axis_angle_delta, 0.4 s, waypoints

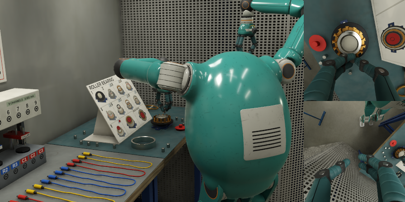R 324 -297 365, 1 -1 -100, 6 100 -1, 19, tips 0 -19 145, 12 17 146, -12 17 146. L 502 81 85, 0 1 -100, 89 45 0, 0, tips 0 9 145, 12 -5 145, -12 -11 147. Base. Camera -1209 794 577, 91 -34 -24, -36 -93 -3

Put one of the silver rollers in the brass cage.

right position: 0.0 0.0 0.0; gripper: 1.9; thumb: 0.0 0.0 0.0; index: 0.0 0.0 0.1; middle: 0.0 0.0 0.1
left position: 0.2 -0.2 -0.1; rotation: -0.42 -0.91 -0.05 0.3; thumb: 0.0 -0.5 -0.1; index: 0.0 -0.1 0.1; middle: 0.0 0.9 -0.3
base: 0.0 0.0 0.0
